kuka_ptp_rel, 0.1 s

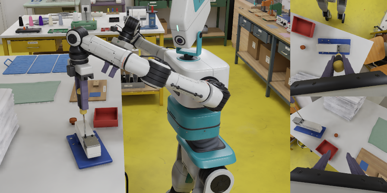R joints 106 64 -58 132 -80 99 53, 389 -216 201, 52 16 -84, 29 -96 0, 66. L joints 120 18 -96 53 -69 109 -127, 547 163 219, 0 0 -100, -28 96 0, 29. Torso joints 396. Base. Camera 646 1449 791, -23 -89 -39, -97 26 -1

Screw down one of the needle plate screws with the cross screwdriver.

R: PTP_REL {A1 -0.01, A2 -0.07, A3 -0.03, A4 -0.03, A5 -0.04, A6 0.01, A7 0.02}
L: PTP_REL {A1 1.19, A2 -0.02, A3 -2.68, A4 0.12, A5 2.12, A6 -1.26, A7 9.85}
L: GRIP(10.0)
